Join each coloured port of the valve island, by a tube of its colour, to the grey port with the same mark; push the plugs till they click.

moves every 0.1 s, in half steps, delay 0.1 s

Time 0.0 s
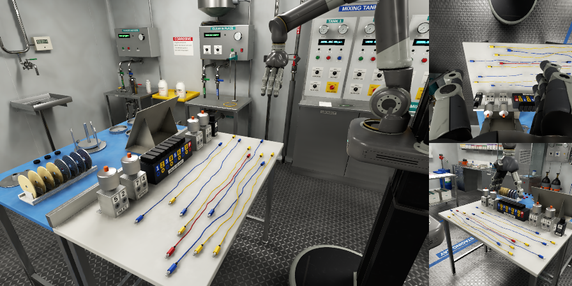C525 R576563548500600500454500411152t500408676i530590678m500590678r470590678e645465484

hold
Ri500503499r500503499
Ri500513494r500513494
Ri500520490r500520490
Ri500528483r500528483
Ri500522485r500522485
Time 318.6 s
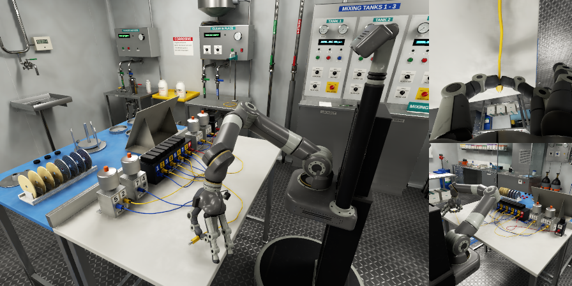C525 R490653401477593472567494426000t500485658i530610668m500509660r470608670e537585514

R463454555482532494500
R461464556483532496500
R460472558483532496500e517510551
R460476558483532496500e517516551
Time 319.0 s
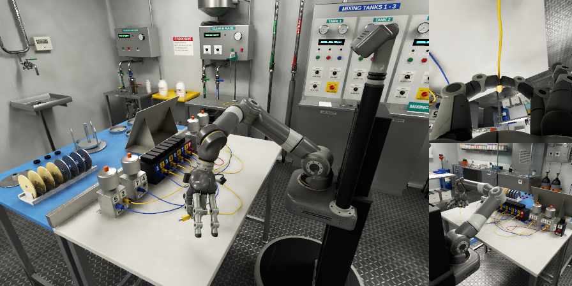C525 R481642413473590467548483414000t500485658i530609669m500509660r470610668e542585525

R459482561483532496500i500499501
R458486559483532496500i500498501r500499500
R456490560481532497500i500497502
R456492560481532497500r500498501e516522543
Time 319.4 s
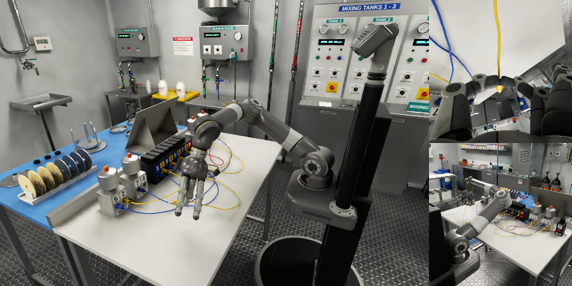C525 R472638426467587462525469408000t500485658i530608669m500509660r470610669e546588536

R457496562483532496500r500497502e515524539
R457502562483532496500e516522537
R456506560483532496500e515522535
R456508560483532496500e513524531
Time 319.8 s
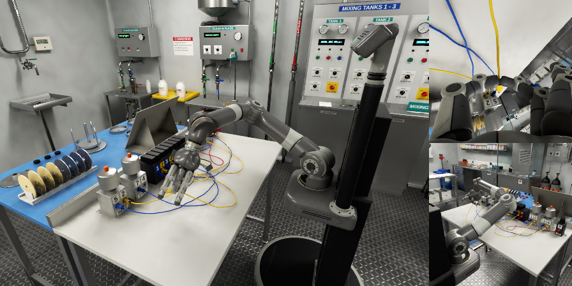C525 R462637440460582459501456410000t500485658i530606671m500509660r470607670e550593545

R455514558483532496500e513526529
R456520556483532496500e512526528
R454530555484530498500e506532524
R453540553486528497500e506536524
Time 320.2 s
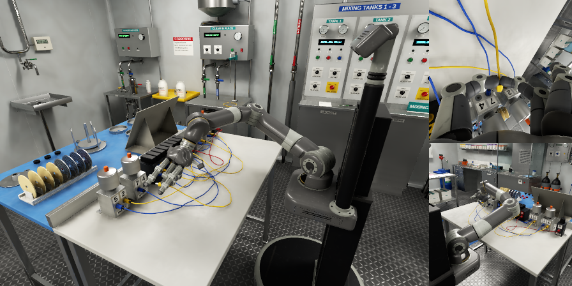C525 R452640453453578459477445420000t500485658i530606671m500509660r470606671e552599552

R458544544488520498500e500532515
R463542531494510501500e495532509
R473534518e493526503
R484522509i500501499r500502499e493514499
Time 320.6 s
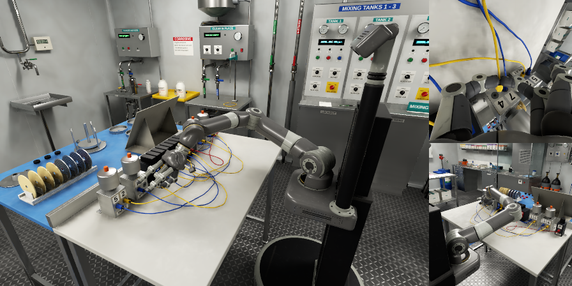C525 R442649463448575460465438429000t500485658i530606671m500509660r470606671e552607555

R493510505i500503498r500503498e498506501
Re500500500
Ri500503498r500502498
hold
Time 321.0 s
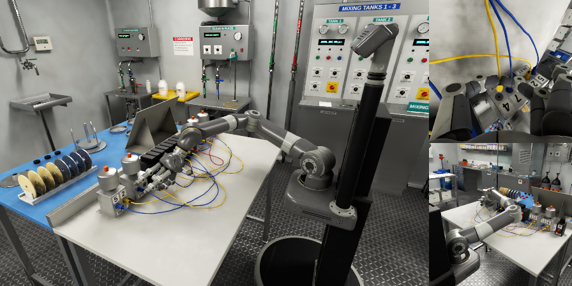C525 R440652464447575460465438429000t500485658i530608669m500509660r470608669e551609555

R500500500
R491500504500502500500
R482498508
R478498509499502498500
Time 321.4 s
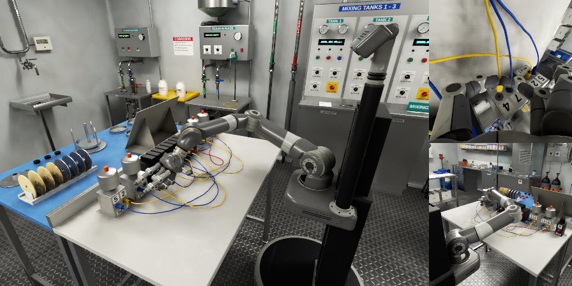C525 R439652465447575461465438430000t500485658i530610668m500509660r470609668e551608555

R479498511
R484498509
R490500507
R488500507
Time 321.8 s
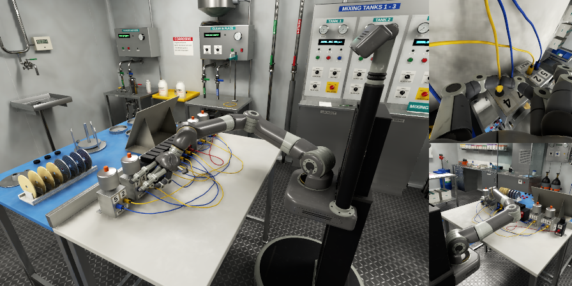C525 R434652467447576461464439430000t500485658i530610668m500509660r470609668e549609553

R488500507
R492500506
R495498504e495506498
hold
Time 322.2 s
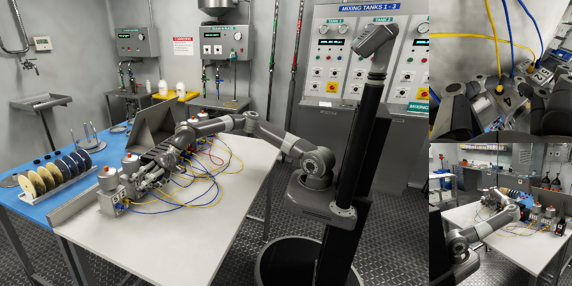C525 R433652467448576461464438430001t500485658i530610668m500509660r470609668e548609553

R497500503
hold
R495500504i500498501r500499501
R492498506499502498500i500497502r500497502
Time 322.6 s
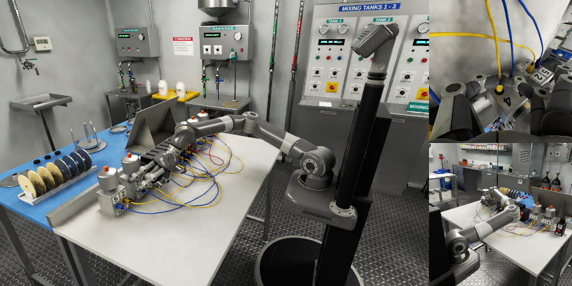C525 R432652467448576461464439430001t500485658i530610668m500509660r470609668e548610553

R491498508498502496500i500497502
R492500508498502496500r500497502
R491500508
R489500509
